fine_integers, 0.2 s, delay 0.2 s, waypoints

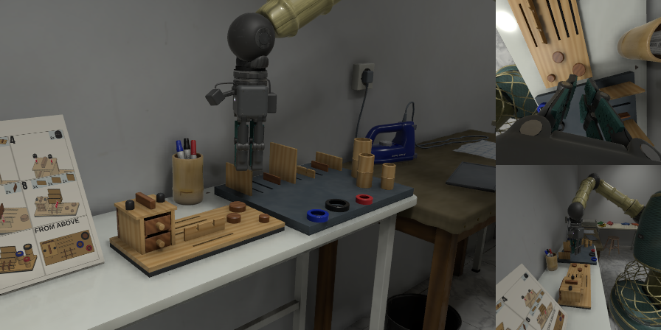R 646 87 119, 0 1 -100, 78 -62 -1, 17. Camera 21 766 377, 65 -71 -28, -73 -68 2
64630,8747,11929,-28223,-13642,-14,1701

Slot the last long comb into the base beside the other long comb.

66526,744,13683,-30056,-9195,26,1701
